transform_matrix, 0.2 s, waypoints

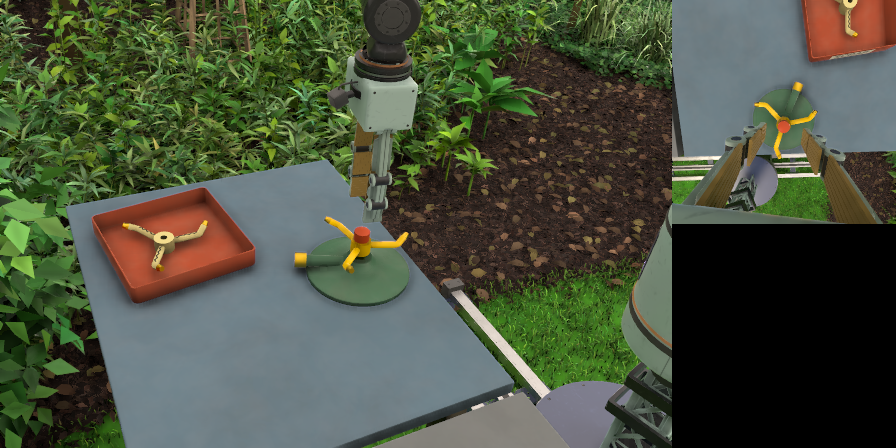R 479 528 172, 1 1 -100, 90 -43 0, 70. Base. Camera -197 1253 833, 58 -56 -59, -66 -75 7
matrix: 0.431 0.902 0.006 0.479 0.902 -0.431 0.005 0.528 0.007 0.003 -1.000 0.172; gripper: 0.070
base: 0.000 0.000 0.000

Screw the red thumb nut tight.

matrix: 0.431 0.903 0.000 0.479 0.903 -0.431 -0.001 0.528 -0.001 0.001 -1.000 0.212
